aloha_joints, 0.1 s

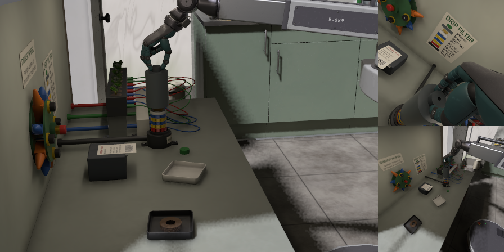R joints 17 96 182 10 -60 -17, 793 -176 1073, 0 0 -100, 100 -4 0, 24, tips 16 26 122, 24 65 123, 6 66 123, -8 28 64, -17 31 56. Torso joints 705. Camera 906 1580 1486, -12 -94 -33, -99 13 -2
[0.289, 1.674, 0.182, 0.177, -1.049, -0.291, 0.26, 0.016, 0.026, 0.122, 0.024, 0.065, 0.123, 0.006, 0.066, 0.123, -0.008, 0.028, 0.064, -0.017, 0.031, 0.056, 0.705]

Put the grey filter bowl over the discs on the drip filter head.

[0.289, 1.624, 0.179, 0.180, -0.998, -0.300, 0.10, 0.018, 0.052, 0.112, 0.022, 0.052, 0.119, 0.006, 0.051, 0.117, -0.008, 0.028, 0.064, -0.016, 0.031, 0.057, 0.705]
